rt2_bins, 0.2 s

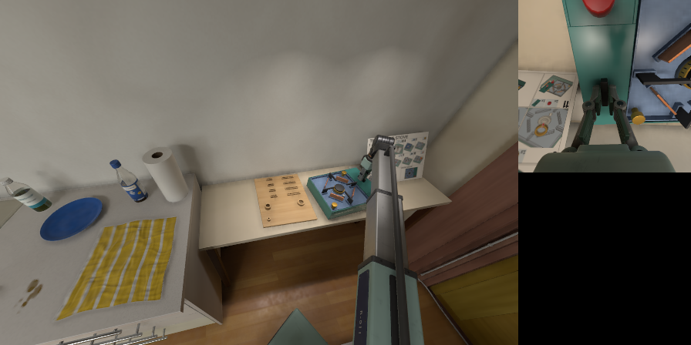R 885 337 97, 0 0 -100, -89 45 0, 11. Base. Camera 10 230 789, 48 53 -70, 74 -67 0

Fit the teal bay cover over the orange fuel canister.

0 128 128 128 128 128 128 197 128 128 128
